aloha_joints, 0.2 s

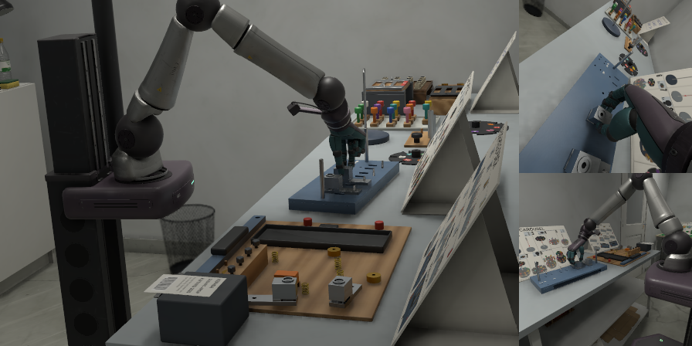R joints 16 33 24 96 32 44 -96, 540 123 67, 3 -1 -100, 24 97 0, 22, tips 15 28 124, 23 65 125, 6 65 125, -10 43 56, -22 42 51. Torso joints 576. Base. Camera 717 -1793 568, -19 95 -25, 98 18 -6
[0.284, 0.584, 0.411, 1.681, 0.566, 0.774, -1.679, 0.23, 0.015, 0.028, 0.124, 0.023, 0.065, 0.125, 0.006, 0.065, 0.125, -0.010, 0.043, 0.056, -0.022, 0.042, 0.051, 0.576, 0.000, 0.000, 0.000]

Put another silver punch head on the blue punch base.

[0.284, 0.588, 0.412, 1.682, 0.567, 0.768, -1.682, 0.08, 0.017, 0.043, 0.120, 0.023, 0.058, 0.123, 0.006, 0.057, 0.122, -0.010, 0.043, 0.056, -0.021, 0.041, 0.052, 0.577, 0.000, 0.000, 0.000]
